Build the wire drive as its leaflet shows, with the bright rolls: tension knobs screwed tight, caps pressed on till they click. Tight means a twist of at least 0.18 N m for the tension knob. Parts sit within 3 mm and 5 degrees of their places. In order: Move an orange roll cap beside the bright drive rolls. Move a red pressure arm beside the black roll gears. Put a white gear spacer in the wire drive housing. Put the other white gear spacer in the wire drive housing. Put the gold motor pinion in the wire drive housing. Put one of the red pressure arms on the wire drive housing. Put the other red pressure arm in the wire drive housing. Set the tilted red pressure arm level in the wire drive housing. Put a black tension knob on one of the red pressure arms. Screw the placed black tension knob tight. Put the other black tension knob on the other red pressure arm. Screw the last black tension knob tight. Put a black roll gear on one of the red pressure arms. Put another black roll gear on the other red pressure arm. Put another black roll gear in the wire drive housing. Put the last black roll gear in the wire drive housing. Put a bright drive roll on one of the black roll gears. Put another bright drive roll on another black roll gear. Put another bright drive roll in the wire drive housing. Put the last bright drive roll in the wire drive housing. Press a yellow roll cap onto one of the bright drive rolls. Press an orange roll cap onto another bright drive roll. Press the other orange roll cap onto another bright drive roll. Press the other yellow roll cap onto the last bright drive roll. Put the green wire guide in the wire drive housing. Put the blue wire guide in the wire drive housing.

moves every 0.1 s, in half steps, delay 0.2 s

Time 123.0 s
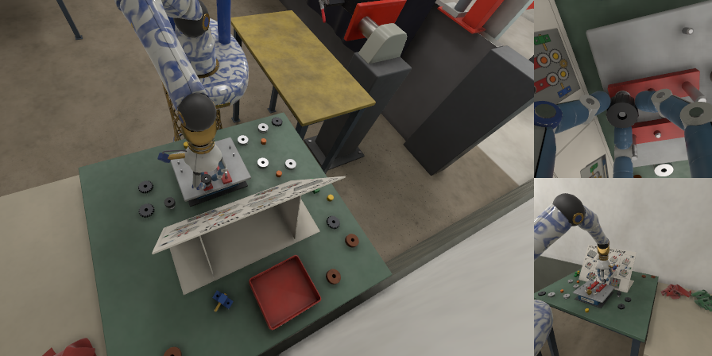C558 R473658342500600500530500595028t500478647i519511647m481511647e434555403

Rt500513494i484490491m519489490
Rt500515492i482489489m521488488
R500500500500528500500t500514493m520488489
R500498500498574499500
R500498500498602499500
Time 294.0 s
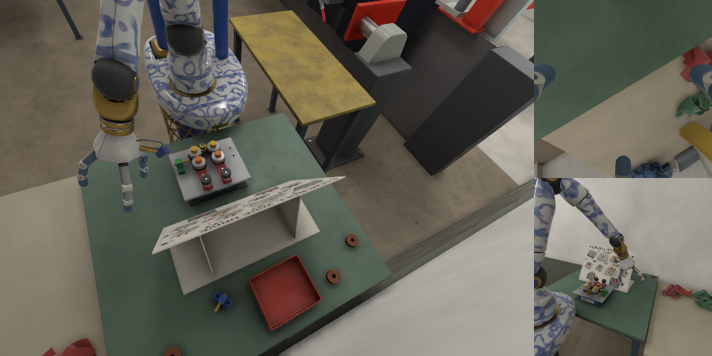C558 R426640321482589459463455419130t500427647i563537647m437537647e449532410

R493486473495434525500
R496486472493432524500
R499488474491432523500
R502490473490434522500e416512509
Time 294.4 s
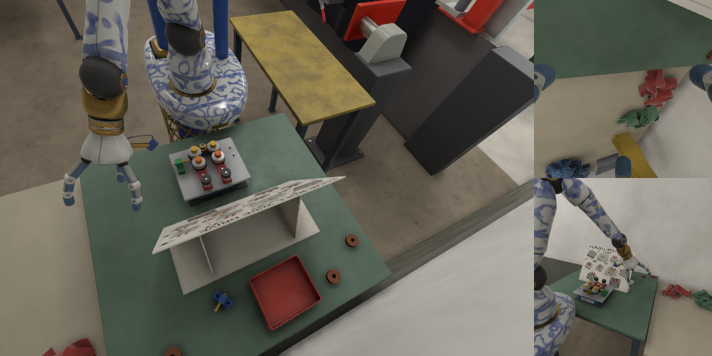C558 R424637314491584446522449417130t500427647i563537647m437537647e439532411

R503490474488436521500e406520510
R506488474483436520500
R510490476481436521500
R510492476478438522500
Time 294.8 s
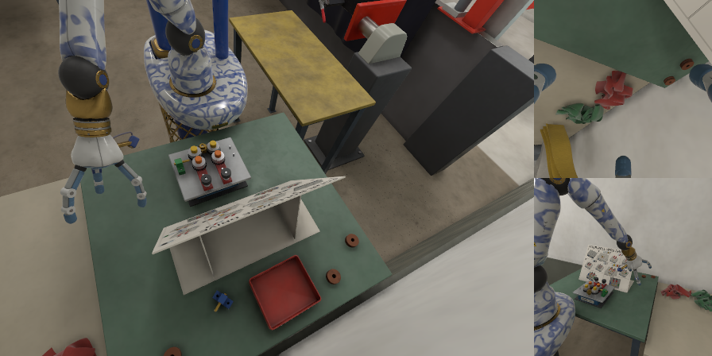C558 R424634309503579439561450438130t500427647i563537647m437537647e426535412

R511492474475440523500
R514492476471442527500
R516492477467444529500
R519494476464448530500
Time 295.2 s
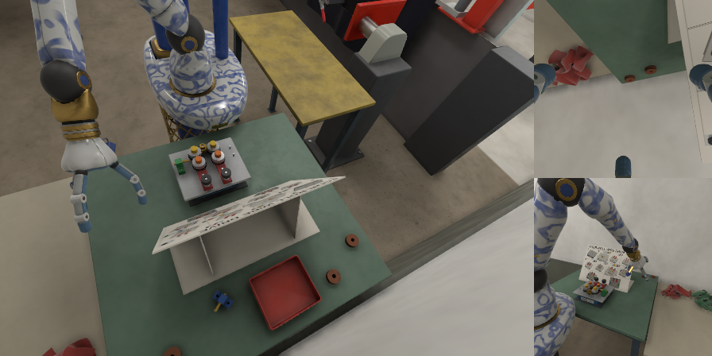C558 R427631303520571432588457481130t500427647i563537647m437537647e406543414

R520496474461452531500
R523498472461460531500
R524502470466468527500
R521514473477478516500
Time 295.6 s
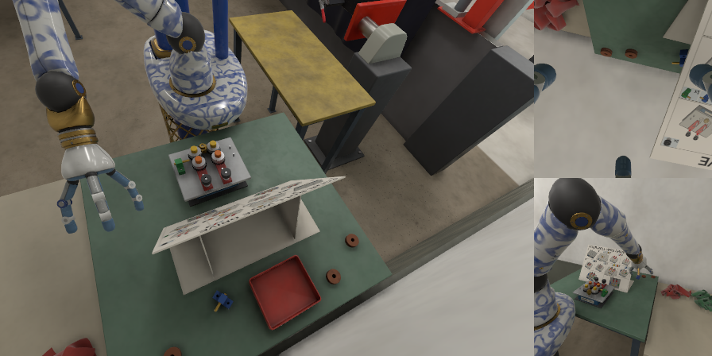C558 R431629297533556424594484530130t500427647i563537647m437537647e390557413

R514524476487488506500
R506524485493496500500
R503522495
R499514502
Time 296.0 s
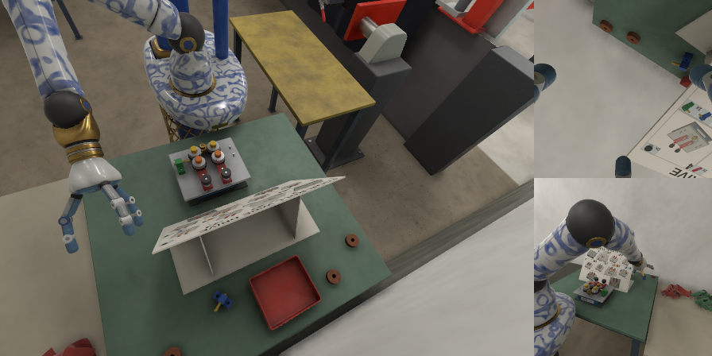C558 R435631291538549422590500544130t500427647i563537647m437537647e387563409

hold
hold
hold
R506504490
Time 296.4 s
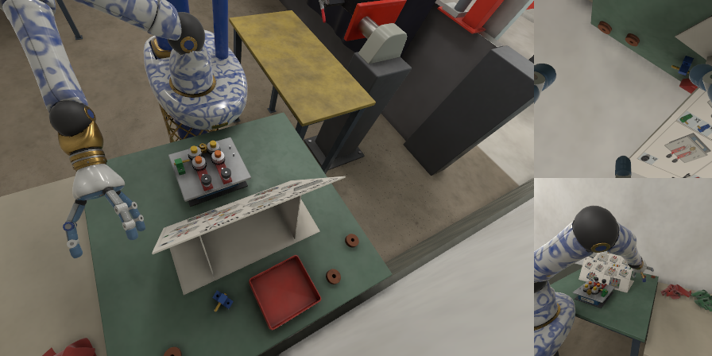C558 R435634291538548421590500544130t500427647i563537647m437537647e386565407

R511512477
R516518468
R518520464
R522518471
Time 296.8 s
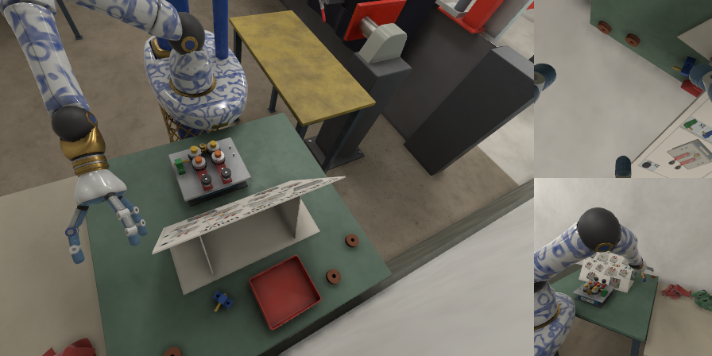C558 R437636287539548421590500544130t500427647i563537647m437537647e387565404

R521514480500500500500
R520506493
R519502504
R518500508
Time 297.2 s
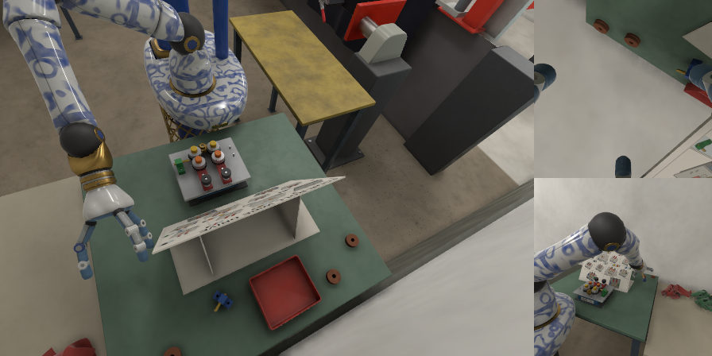C558 R441640282539548421590500544130t500427647i563537647m437537647e391567396

R515500506
R511500504
R509500505
R512500507
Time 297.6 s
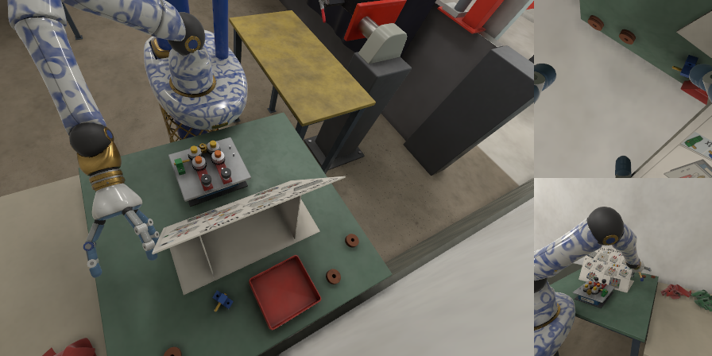C558 R445640283539548421590500544130t500427647i563537647m437536647e395563395

R517498510
R525498512
R532500516
R538500518
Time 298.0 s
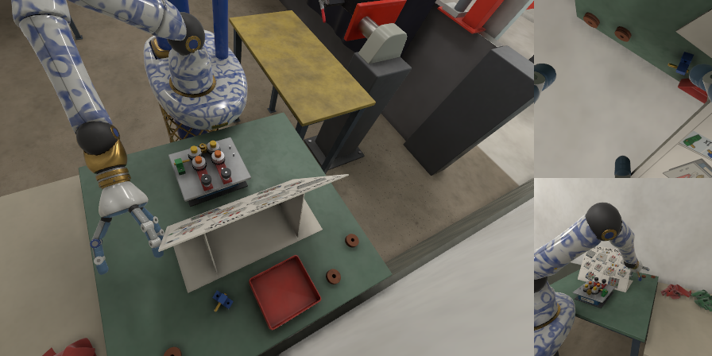C558 R447640285539548421590500544130t500427647i563537647m437536647e397561394

R543500521m500501499
R550498525
R554498527e542472495
R551498527e540476495
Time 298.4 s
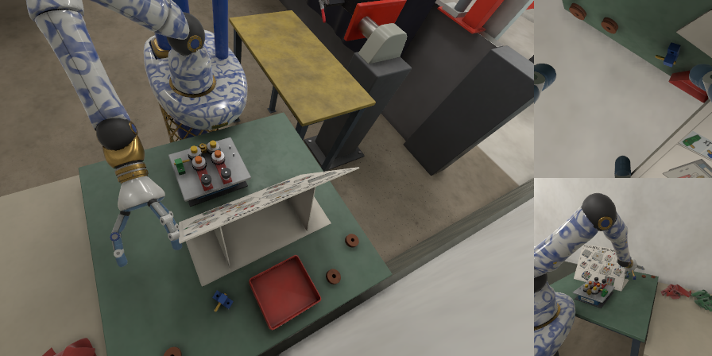C558 R458640290539548421590500544129t500427647i563537647m438536647e408554393

R548500525m499501500e541478496
R545500522
R540500519
R534498517
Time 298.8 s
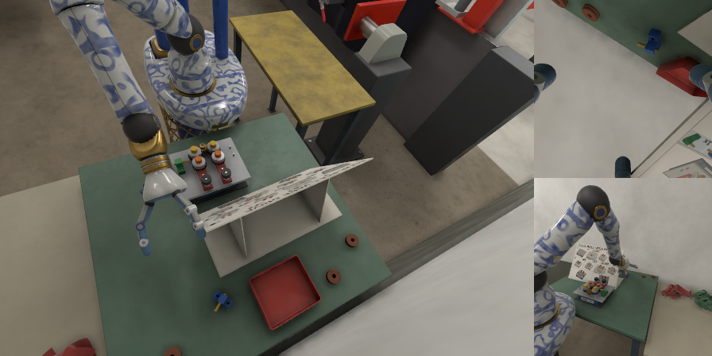C558 R467640294538548421590500544130t500427647i563537647m437536646e414550392

R529500514
R523498511
R518500508
R512500507498500499500
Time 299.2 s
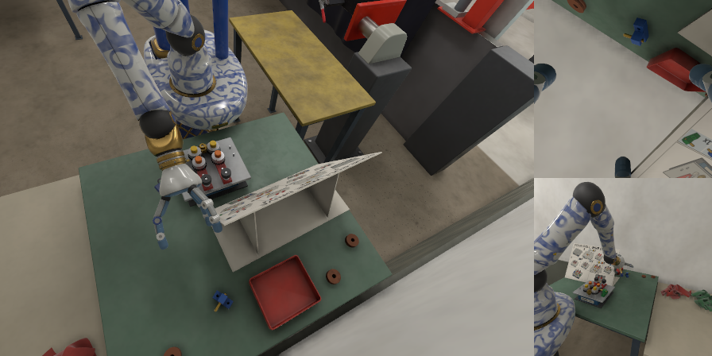C558 R474640298538548421590500544130t500427647i563537647m436537646e421547391

R507500504
R503500502
hold
hold
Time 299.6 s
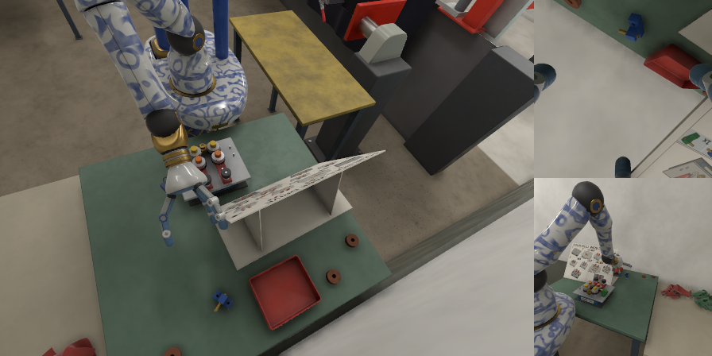C558 R476640299538548421590500544130t500427647i563536647m436537646e423546391

Ri500500499
hold
R492498498
R482496499m501500500
R473490507
R468484519
R466476534502500501500i500500501
